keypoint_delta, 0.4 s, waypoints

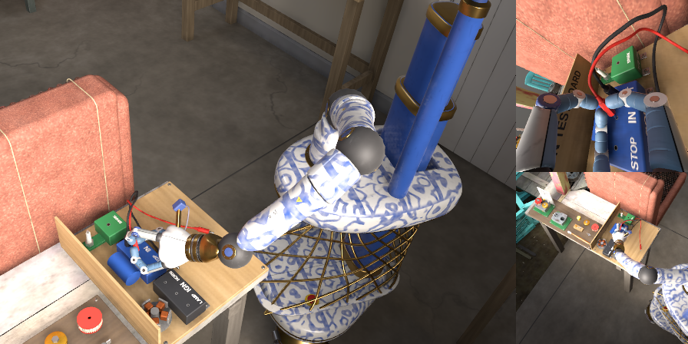R -173 995 760, -90 34 25, 38 92 12, 12, tips 0 -14 131, 14 6 131, -11 5 131. Camera 1787, 8 70 71, 99 -11 0

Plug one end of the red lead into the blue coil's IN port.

R500503500504512501496490499t500502499i493496496m504502499
